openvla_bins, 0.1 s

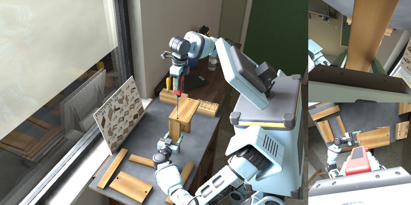R 117 -82 1310, 3 78 62, 44 -57 70, 42. L 120 183 1542, 44 -58 69, -90 -25 36, 64. Base. Camera 2078, -4 -78 -62

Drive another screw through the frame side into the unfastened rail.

128 129 128 128 128 128 74 128 128 128 128 128 128 125 128 128 128
